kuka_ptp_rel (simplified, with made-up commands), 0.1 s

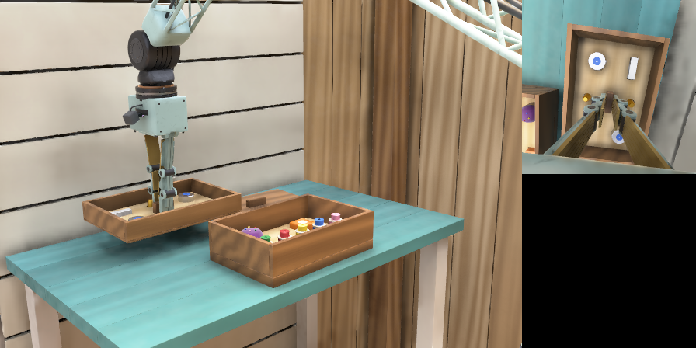R joints 47 56 74 0 49 -89, 679 -708 100, 1 -2 -100, 66 -75 2, 15. Torso joints 178. Base. Camera 442 604 484, 1 -97 -24, -100 0 -2

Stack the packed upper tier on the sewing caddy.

PTP_REL {A1 0.55, A2 -1.59, A3 2.62, A4 0.00, A5 -1.03, A6 -0.54}
GRIP(0.0)
